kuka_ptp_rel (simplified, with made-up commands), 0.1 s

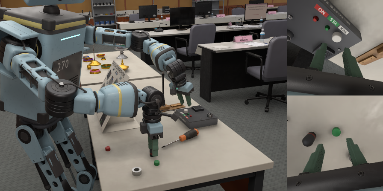R joints 79 32 -77 74 71 -84 12, 546 -229 65, -1 0 -100, 48 -88 -1, 47. L joints 97 18 -106 63 -109 78 113, 611 206 96, 18 32 -93, -88 47 -1, 34. Torso joints 493. Base. Camera 785 -1142 608, -27 91 -33, 96 27 -4

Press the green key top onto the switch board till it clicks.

R: PTP_REL {A1 -0.10, A2 -0.19, A3 0.15, A4 -0.65, A5 0.06, A6 0.30, A7 -0.17}
L: PTP_REL {A1 -0.02, A2 -0.06, A3 0.00, A4 -0.10, A5 0.01, A6 0.00, A7 -0.04}
